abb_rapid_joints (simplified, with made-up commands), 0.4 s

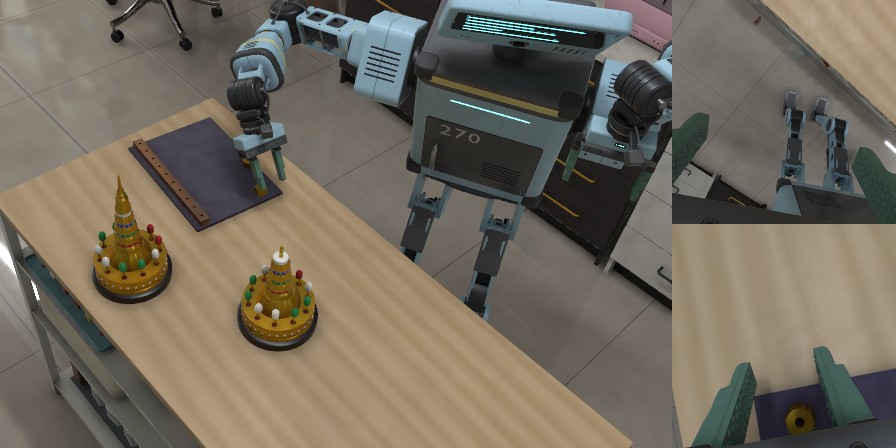R joints -47 57 61 129 -81 70 -53, 271 -435 86, 28 43 -86, 84 -54 0, 45. L joints 8 143 43 108 144 -89 45, 364 234 427, 0 0 -100, 0 -100 0, 110. Torso joints 452. Base. Camera 1525 57 1356, -67 -17 -72, -34 94 9
T_ROB_R: MoveAbsJ [-46.8,56.8,60.8,129.1,-81.5,69.7,-52.6], v10, fine, tool0;
T_ROB_R: g_MoveTo 45.3;
T_ROB_L: MoveAbsJ [8.0,142.7,43.1,107.8,144.2,-89.4,44.7], v10, fine, tool0;
T_ROB_L: g_MoveTo 110.0;
Set_torso [452.0];
Set_base [0.0,0.0,0.0];

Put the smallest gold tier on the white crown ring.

T_ROB_R: MoveAbsJ [-47.9,55.1,60.4,121.7,-78.0,74.2,-70.1], v150, fine, tool0;
